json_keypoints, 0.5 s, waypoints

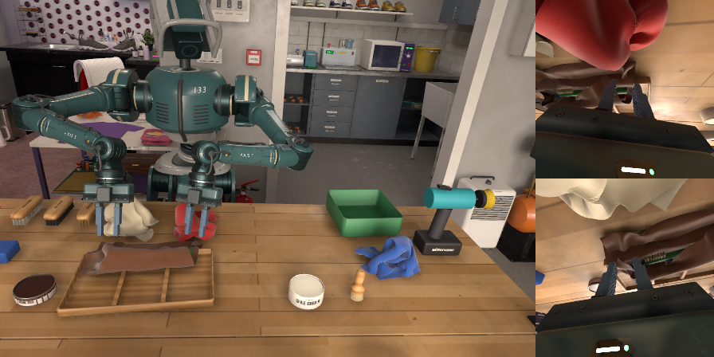R 551 -119 64, 42 1 -91, -4 100 -1, 29. L 529 96 57, 36 -10 -93, 27 96 0, 28. Base. Camera 1351 229 604, -90 5 -43, 3 100 6
{"right": {"points": [500.5, -120.3, 172.7, 551.8, -143.5, 64.0, 549.9, -94.7, 63.6]}, "left": {"points": [485.5, 107.9, 168.0, 535.3, 119.1, 56.8, 522.4, 72.8, 56.7]}, "base": [0.0, 0.0, 0.000]}

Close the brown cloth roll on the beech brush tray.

{"right": {"points": [499.1, -120.0, 158.2, 550.1, -143.1, 49.4, 548.9, -96.0, 49.1]}, "left": {"points": [484.7, 106.1, 159.1, 534.3, 117.4, 47.8, 521.4, 71.1, 47.7]}, "base": [0.0, 0.1, 0.000]}
